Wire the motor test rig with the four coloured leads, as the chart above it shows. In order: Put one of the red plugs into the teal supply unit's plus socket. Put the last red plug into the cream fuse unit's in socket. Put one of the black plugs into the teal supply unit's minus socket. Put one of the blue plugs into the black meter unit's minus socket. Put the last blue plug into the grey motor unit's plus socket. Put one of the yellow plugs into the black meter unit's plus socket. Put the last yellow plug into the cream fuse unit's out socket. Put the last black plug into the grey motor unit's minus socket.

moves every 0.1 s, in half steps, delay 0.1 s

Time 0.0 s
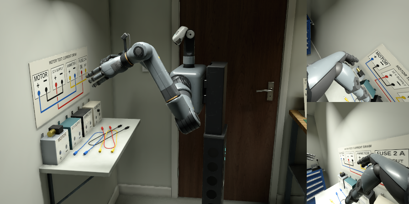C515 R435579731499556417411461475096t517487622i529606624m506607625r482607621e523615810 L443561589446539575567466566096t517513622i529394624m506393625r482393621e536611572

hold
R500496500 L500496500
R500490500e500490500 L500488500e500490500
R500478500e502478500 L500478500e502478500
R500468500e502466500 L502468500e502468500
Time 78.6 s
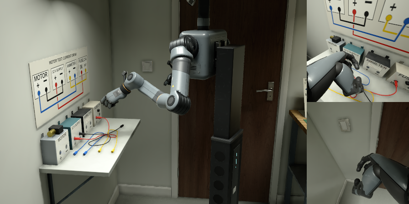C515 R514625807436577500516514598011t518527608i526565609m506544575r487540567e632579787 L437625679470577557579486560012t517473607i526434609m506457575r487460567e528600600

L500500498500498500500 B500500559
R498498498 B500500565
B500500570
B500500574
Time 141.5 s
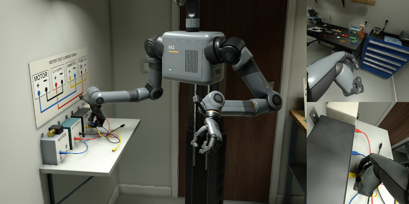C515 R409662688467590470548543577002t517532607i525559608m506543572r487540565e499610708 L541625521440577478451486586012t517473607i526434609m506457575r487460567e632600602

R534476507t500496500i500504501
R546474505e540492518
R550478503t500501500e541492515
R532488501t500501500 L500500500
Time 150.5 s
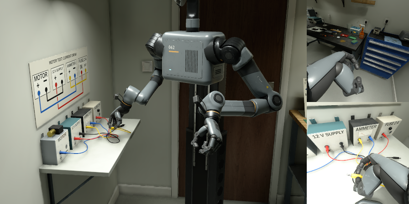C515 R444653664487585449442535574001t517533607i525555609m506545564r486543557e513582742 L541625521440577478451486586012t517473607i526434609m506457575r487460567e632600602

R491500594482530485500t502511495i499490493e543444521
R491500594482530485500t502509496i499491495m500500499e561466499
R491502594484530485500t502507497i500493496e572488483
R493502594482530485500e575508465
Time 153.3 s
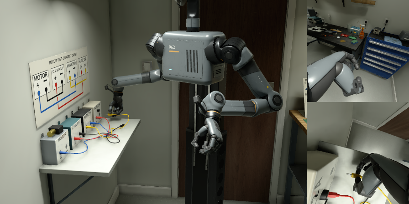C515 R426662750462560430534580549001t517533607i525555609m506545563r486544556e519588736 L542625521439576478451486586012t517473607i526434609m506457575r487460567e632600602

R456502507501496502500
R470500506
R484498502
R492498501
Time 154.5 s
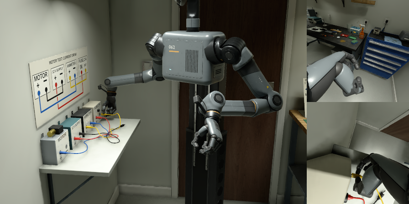C515 R416662751463560429533580550000t517533607i525555609m506545563r486544556e507588738 L542625521440577478451486586012t517473607i526434609m506457575r487460567e632600602

R496498499t504515493i499486490
R492498501
R490498501
R487500500i499485490
R485500501
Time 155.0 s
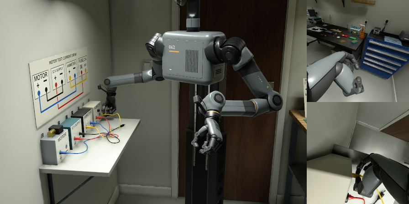C515 R416662752463560429533580550000t517533607i525555609m506545563r486544556e507588738 L542625521439576478451486586012t517473607i526434609m506457575r487460567e632600602

R485498501
R490498501
hold
hold
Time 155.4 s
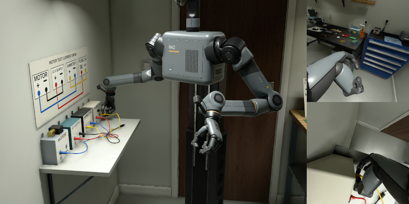C515 R415662752463560429533580550000t516534607i525555609m506545563r486544556e505588738 L542625521440576478451486586012t517473607i526434609m506457575r487460567e632600602

hold
R494498500t504513494i499486491
R497498499t502506497i499494496
R499500498t500499500i500501500
R504500499
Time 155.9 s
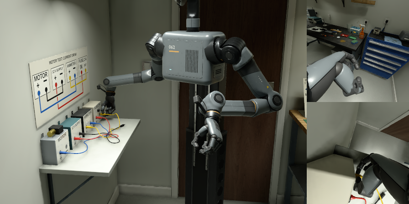C515 R415662752463560429533580550000t517534607i525555609m506545563r486544556e506588738 L542625521440577478451486586012t517473607i526434609m506457575r487460567e632600602

R511500496500502494500t500498500i500502500
R517502494499508490500t500497500i500502500
R521504493498510488500t500495500i500504500
R521504493498508488500t500494501i501509500m500499505r500498504
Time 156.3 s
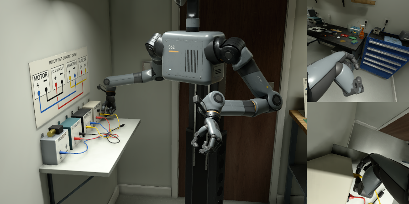C515 R416662751463561430537579549003t516532607i525557609m506545563r486544556e507588738 L541625521440577478451486586012t517473607i526434609m506457575r487460567e632600602

R513502495499506492500t501496500i501507499m500500506r500499505
Rt501500500m500500506r500497507
Ri500501500m500500506r500498507
Ri500499500m500500505r500499505
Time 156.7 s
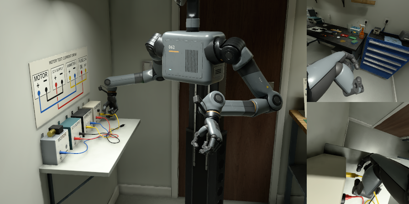C515 R419662750463562431544577546011t517527607i526565609m506544569r487542561e508588738 L542625521440577478451486586012t517473607i526434609m506457575r487460567e632600602

Rt500502500i500498500m500500505r500500503
Rt500504500i500495500m500500503
Rr500500501
Ri500495500
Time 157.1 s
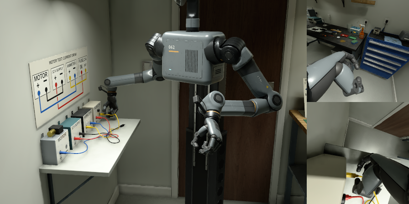C515 R419662750463562431544577546008t517529607i525563609m506544575r487540566e508588738 L541625521440577478451486586012t517473607i526434609m506457575r487460567e632600602

Rt500502500i500495500
Ri500495500
Rt500502500i500495500
Rt500503500i500495500
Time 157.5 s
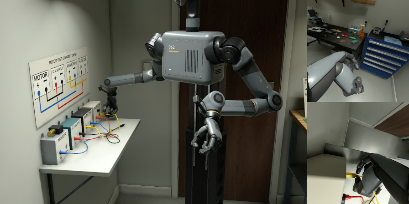C515 R419662750463562431544577546001t517533607i525557609m506544575r487540567e508588738 L541625521440577478451486586012t517473607i526434609m506457575r487460567e632600602

Rt500504500i500495500
Rt500501500
Rt501508497i500493496m500500499r500500499
Rt502516492i499486490m500500497r500500497
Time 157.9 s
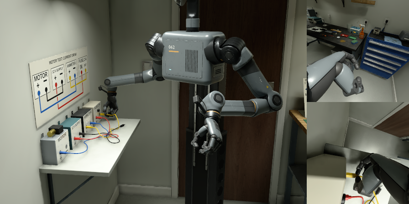C515 R419662750463562431544577546000t517534608i524553610m506544575r487540567e508588738 L541625521440577478451486586012t517473607i526434609m506457575r487460567e632600602

Rt504522487i499481484
R496500499i499481485m500500497r500500497
R492500501t504520489i499482486m500500497r500500497
R487498500m500500497r500500497
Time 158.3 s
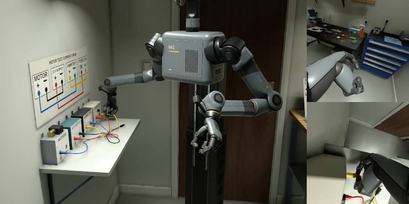C515 R419663750464562431544577546000t517537607i524551608m506544572r487540564e508588738 L541625521440577478451486586012t517473607i526434609m506457575r487460567e632600602

R481496500m500500497r500500497
R477496500m500500497r500500497
R472496499
R468494499m500500497r500501498
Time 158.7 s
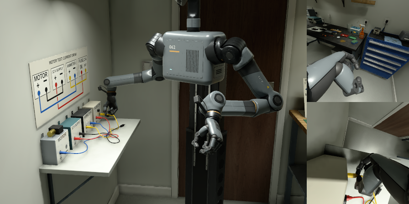C515 R419662751464563431545577546000t516538606i524552608m506544568r487541560e506588738 L542625521439576478451486586012t517473607i526434609m506457575r487460567e632600602

R465494498
R463496498i498481486m500500497r500501498
R470496498
hold
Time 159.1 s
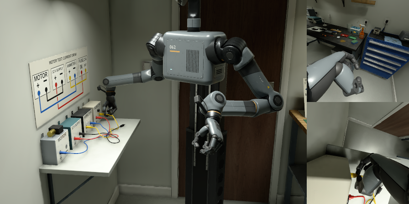C515 R417662750464563431545576546000t516538607i524552608m506544565r487542558e504588738 L542625521439576478451486586012t517473607i526434609m506457575r487460567e632600602

hold
hold
hold
R477498500
R485498499
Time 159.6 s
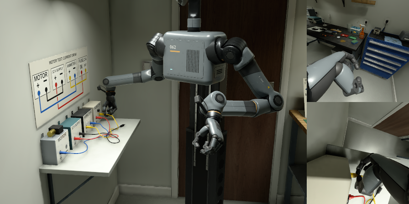C515 R417662750464563431545576546000t516539607i524552609m506544564r487542557e504588738 L543625521439576478451486586012t517473607i526434609m506457575r487460567e632600602

R491500499
R497500499
R499500498
R502500499 L497500499
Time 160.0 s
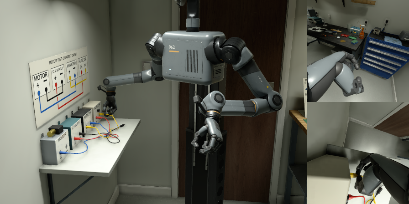C515 R418662750463562431544577546000t516538607i524552609m506544564r487542557e506588738 L542625521440577478451486586012t517473607i526434609m506457575r487460567e632600602

R504500499
hold
L500500500
L500500500
Rm500501500r500501500
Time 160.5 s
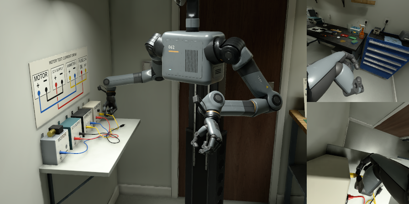C515 R418662750463562431544577546000t516538607i524552609m506544564r487542557e507588738 L541625521440577478451486586012t517473607i526434609m506457575r487460567e632600602

Rt504512493i499488491m500500502r500500502
R504498501t502499498i500502497m500500506r500499505
Rt501490502i501513500m500498508r500498508 L502500499
R509496501t501488503i501514501m500499508r500499508
R522488509t501489503i501512502m500500506
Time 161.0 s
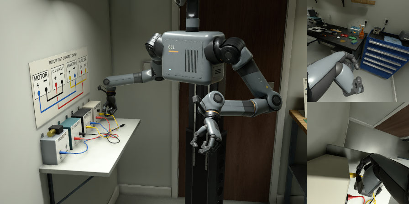C515 R418662750464562431544577546000t517535607i525555607m506544569r487541561e507588738 L541625521440577478451486586012t517473607i526434609m506457575r487460567e632600602

R537482514t500496500i500504501 L502500499
R550482514
R553486511
R534492505t500501499 L502500499
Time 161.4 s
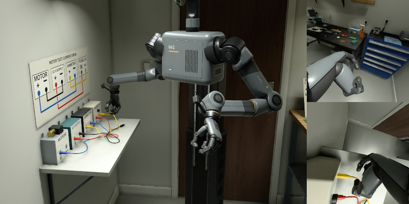C515 R425659753463563431544577546012t517526609i526566609m506544575r487541567e514587739 L541625521440577478451486586012t517473607i526434609m506457575r487460567e632600602

R511496500
hold
hold
hold
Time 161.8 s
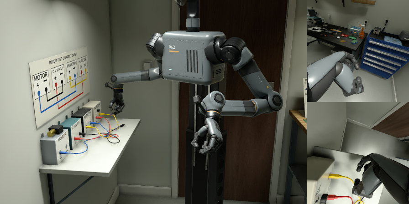C515 R430658753463562431544577546011t517527608i526566609m506544575r487541567e518586739 L542625521440577478451486586012t517473607i526434609m506457575r487460567e632600602

hold
hold
hold
R500490477501494504500
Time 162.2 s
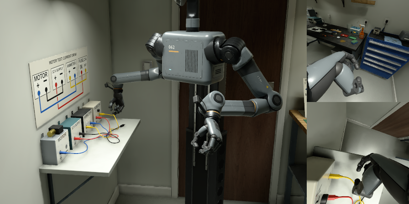C515 R429658753463562431544577546011t517527608i526566609m506544575r487541567e518586738 L542625521440577478451486586012t517473607i526434609m506457575r487460567e632600602

R499480449505488509500
R500472423507482514500
R501470406508478516500e542498487
R495476396509476518500
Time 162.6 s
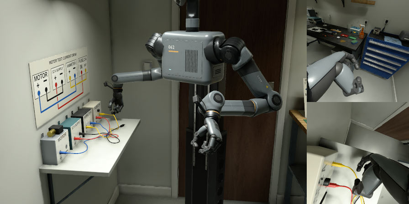C515 R429654744465562430535578552011t517527608i526566609m506544575r487541567e523586737 L541625521440577478451486586012t517473607i526434609m506457575r487460567e632600602

R490484393509476518500
R485492393507476519500
R483498393507474519500
R483500393509474518500
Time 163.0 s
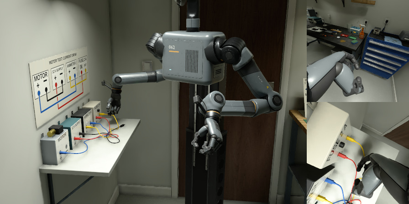C515 R428650721470563428514577562011t517527608i526566609m506544575r487541567e529588733 L542625521440577478451486586012t517473607i526434609m506457575r487460567e632600602

R483500393509476518500
R483500393507476519500e491516486
R485500393507476519500e479504507
R485500393509476518500e473506508
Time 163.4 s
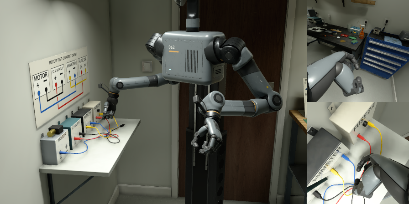C515 R424651698475564427492574567011t517527608i526566609m506544575r487541567e528592729 L541625521440577478451486586012t517473607i526434609m506457575r487460567e632600602

R483500393509476518500
R483498393509476518500
R483498393509476518500
R485496393509474520500
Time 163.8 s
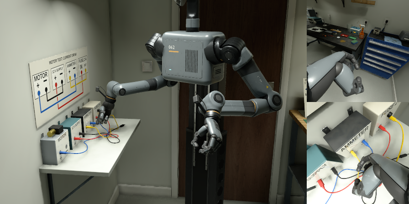C515 R421650675479566427470566568011t517527608i526566609m506544575r487541567e522596727 L541625521440577478451486586012t517473607i526434609m506457575r487460567e632600602

R488494394507474521500e462526475
R492484401507472521500e466524476
R497474410510472522500e475524471
R505464418510472522500e479518478
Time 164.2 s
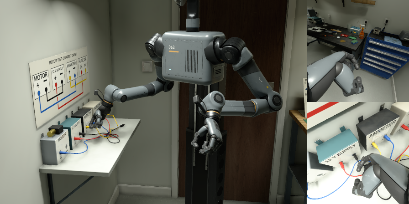C515 R418649652484568428447555564011t517527608i526566609m506544575r487541567e514602721 L541625521440577478451486586012t517473607i526434609m506457575r487460567e632600602

R510458426510470522500
R512454432510470522500
R513454434510472522500
R513454434510472522500
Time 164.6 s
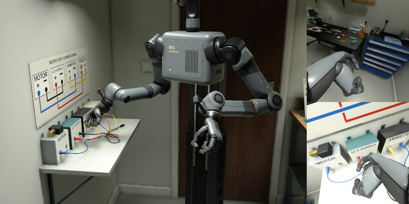C515 R420640635488571431426540554011t517527608i526566609m506544575r487541567e509605718 L542625521440577478451486586012t517473607i526434609m506457575r487460567e632600602

R513454434509470520500
R511454437509472520500e455502493
R511458443509474518500e455502493
R508466452505478515500
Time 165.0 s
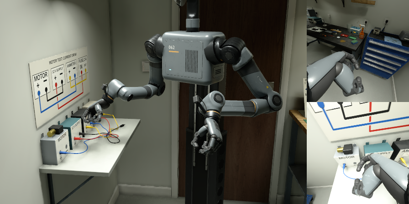C515 R423630621491575434411523539011t517527608i526566609m506544575r487541567e501606716 L541625521440577478451486586012t517473607i526434609m506457575r487460567e632600602

R507474466504484511500
R504486482503492508500
hold
R500500500
